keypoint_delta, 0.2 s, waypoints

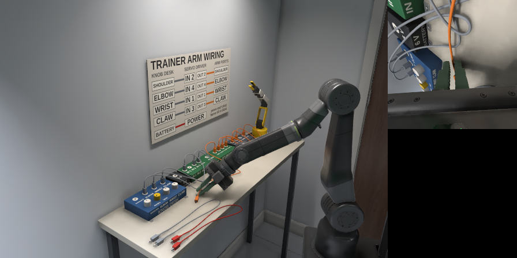R 23 623 1029, -72 69 -5, 68 68 -27, 8. Base. Camera 1463, 0 34 94, 100 1 0

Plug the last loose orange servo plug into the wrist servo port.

R503499501497498499504504497 B500500500
